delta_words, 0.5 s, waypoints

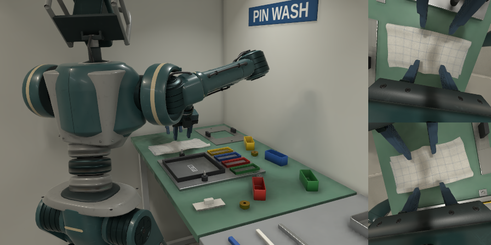R -24 410 1254, -13 93 36, 94 -1 35, 50. L -60 412 1342, 8 97 -21, -94 1 -35, 50. Base. Camera 484, -1 27 96, 100 4 0

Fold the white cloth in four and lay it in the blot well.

R right 9 down 54 away 1 tipaway 0 L right 9 down 55 near 1 tipaway 0 B500500500
